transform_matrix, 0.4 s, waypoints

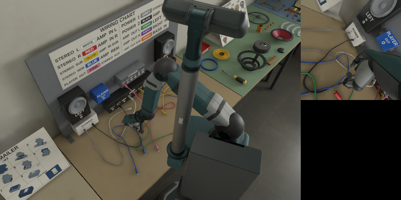R 152 495 88, 13 0 -99, 3 100 0, 10, tips 17 29 106, 18 65 108, 6 43 75. Base. Camera -579 94 1326, 60 23 -77, 36 -93 0
matrix: -0.991 0.025 0.132 0.152 0.025 1.000 -0.002 0.495 -0.132 0.001 -0.991 0.088; gripper: 0.010; thumb: 0.017 0.029 0.106; index: 0.018 0.065 0.108; middle: 0.006 0.043 0.075
base: 0.000 0.000 0.000

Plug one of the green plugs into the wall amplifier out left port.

matrix: -0.904 0.407 -0.134 0.137 0.398 0.913 0.084 0.460 0.157 0.023 -0.987 0.087
